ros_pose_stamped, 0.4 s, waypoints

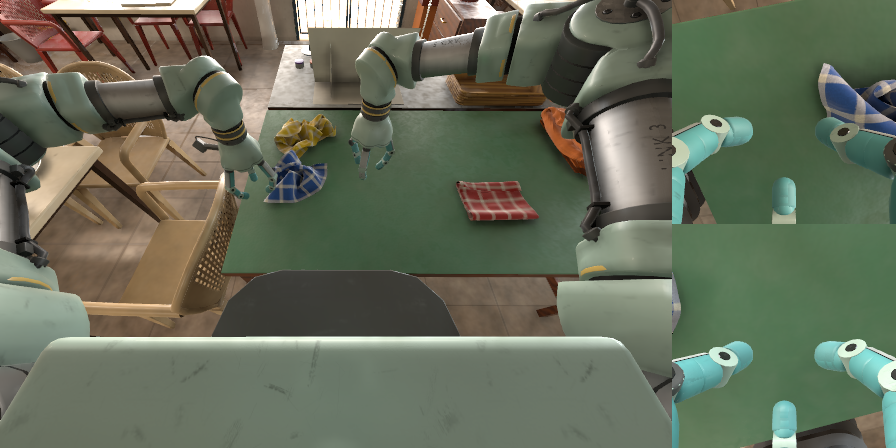R 542 -80 960, 0 -1 -100, -76 -65 1, 49, tips 0 -33 147, 28 16 147, -28 16 147. L 481 209 950, 0 0 -100, 94 35 0, 50, tips 0 33 147, 28 -17 147, -28 -16 147. Base. Head 0 58. Camera 96 4 1388, 53 0 -85, 0 -100 0
right_pose: {position: {x: 0.5419, y: -0.0802, z: 0.9601}, orientation: {x: 0.907, y: -0.421, z: 0.002, w: 0.005}}
right_gripper: {position: 0.0490}
right_thumb: {thumb_x: 0.0000, thumb_y: -0.0328, thumb_z: 0.1467}
right_index: {index_x: 0.0280, index_y: 0.0164, index_z: 0.1470}
right_middle: {middle_x: -0.0278, middle_y: 0.0165, middle_z: 0.1471}
left_pose: {position: {x: 0.4805, y: 0.2088, z: 0.9497}, orientation: {x: 0.572, y: 0.820, z: -0.001, w: 0.002}}
left_gripper: {position: 0.0497}
left_thumb: {thumb_x: 0.0000, thumb_y: 0.0328, thumb_z: 0.1467}
left_index: {index_x: 0.0285, index_y: -0.0166, index_z: 0.1469}
left_middle: {middle_x: -0.0284, middle_y: -0.0165, middle_z: 0.1469}
base: {forward: 0.0000, left: 0.0000, turn_left: 0.000}
head: {pan: 0.000, tilt: 1.012}

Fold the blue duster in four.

right_pose: {position: {x: 0.5421, y: -0.0800, z: 0.9599}, orientation: {x: 0.907, y: -0.421, z: 0.001, w: 0.004}}
right_gripper: {position: 0.0486}
right_thumb: {thumb_x: 0.0000, thumb_y: -0.0320, thumb_z: 0.1466}
right_index: {index_x: 0.0280, index_y: 0.0166, index_z: 0.1469}
right_middle: {middle_x: -0.0269, middle_y: 0.0158, middle_z: 0.1470}
left_pose: {position: {x: 0.4798, y: 0.2089, z: 0.9502}, orientation: {x: 0.572, y: 0.820, z: -0.001, w: 0.002}}
left_thumb: {thumb_x: 0.0000, thumb_y: 0.0315, thumb_z: 0.1466}
left_index: {index_x: 0.0285, index_y: -0.0167, index_z: 0.1469}
left_middle: {middle_x: -0.0281, middle_y: -0.0161, middle_z: 0.1468}
base: {forward: 0.0005, left: 0.0234, turn_left: 0.001}
head: {pan: -0.003, tilt: 1.010}
